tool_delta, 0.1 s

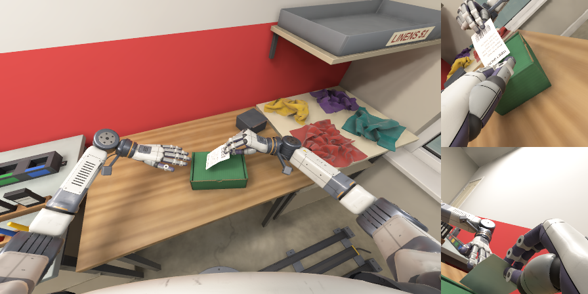R 28 475 384, -89 47 0, -47 -89 1, 0, tips 15 42 124, 23 53 125, 6 52 125, -11 43 56, -22 42 51. L -215 567 362, 27 96 1, -96 27 -8, 28, tips 56 -104 75, 26 -141 101, 5 -153 103, -18 -145 97, -40 -123 85. Base. Camera 1379, 0 76 65, 100 0 0

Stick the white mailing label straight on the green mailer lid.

R501502514500506497501t502513495i499494497m499492496r500499500l501499500 L500500500500500500501t500500500i500497496m500500500l500500500 B500500500
